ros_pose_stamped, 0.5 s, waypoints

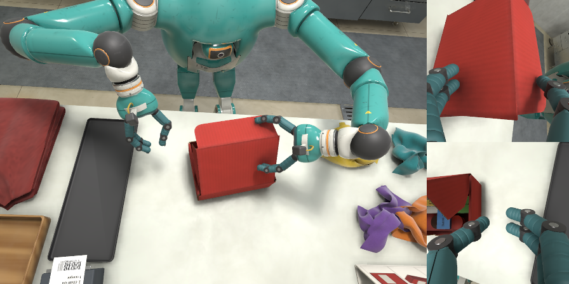R 527 -206 182, 46 21 -86, 14 -98 -16, 22, tips 0 -20 145, 12 19 147, -12 19 146. L 554 73 188, -32 -73 -61, -85 -6 52, 106, tips 0 63 146, 12 -60 147, -12 -62 146. Base. Camera 801 -123 742, -42 11 -90, 11 99 7
right_pose: {position: {x: 0.5274, y: -0.2060, z: 0.1820}, orientation: {x: -0.964, y: -0.049, z: -0.244, w: 0.094}}
right_gripper: {position: 0.0218}
right_thumb: {thumb_x: 0.0000, thumb_y: -0.0202, thumb_z: 0.1450}
right_index: {index_x: 0.0115, index_y: 0.0190, index_z: 0.1468}
right_middle: {middle_x: -0.0115, middle_y: 0.0185, middle_z: 0.1461}
left_pose: {position: {x: 0.5544, y: 0.0734, z: 0.1877}, orientation: {x: 0.720, y: -0.535, z: 0.097, w: 0.431}}
left_gripper: {position: 0.1063}
left_thumb: {thumb_x: 0.0000, thumb_y: 0.0627, thumb_z: 0.1457}
left_index: {index_x: 0.0115, index_y: -0.0600, index_z: 0.1468}
left_middle: {middle_x: -0.0115, middle_y: -0.0616, middle_z: 0.1460}
base: {forward: 0.0000, left: 0.0000, turn_left: 0.000}

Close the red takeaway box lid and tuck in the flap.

right_pose: {position: {x: 0.5274, y: -0.2059, z: 0.1820}, orientation: {x: -0.964, y: -0.049, z: -0.244, w: 0.094}}
right_gripper: {position: 0.0225}
right_thumb: {thumb_x: 0.0000, thumb_y: -0.0203, thumb_z: 0.1449}
right_index: {index_x: 0.0115, index_y: 0.0189, index_z: 0.1468}
right_middle: {middle_x: -0.0115, middle_y: 0.0186, middle_z: 0.1461}
left_pose: {position: {x: 0.5630, y: 0.0738, z: 0.1775}, orientation: {x: 0.720, y: -0.534, z: 0.096, w: 0.432}}
left_gripper: {position: 0.0957}
left_thumb: {thumb_x: 0.0000, thumb_y: 0.0581, thumb_z: 0.1470}
left_index: {index_x: 0.0115, index_y: -0.0545, index_z: 0.1478}
left_middle: {middle_x: -0.0115, middle_y: -0.0536, middle_z: 0.1474}
base: {forward: 0.0001, left: -0.0003, turn_left: 0.000}
